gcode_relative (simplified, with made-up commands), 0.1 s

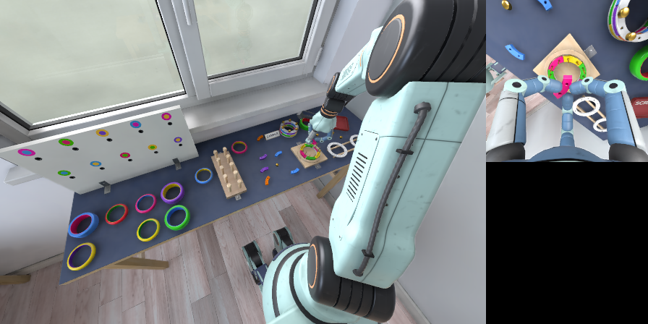R 364 -286 100, 1 1 -100, 33 -95 -1, 12, tips 0 -17 132, 10 7 132, -10 7 132. Base. Camera 43 182 640, 51 -22 -83, -39 -92 0

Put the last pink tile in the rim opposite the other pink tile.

G91 G1 X-1.3 Y-14.6 Z-7.7 A0.0 B0.0 C-4.5 S0.0
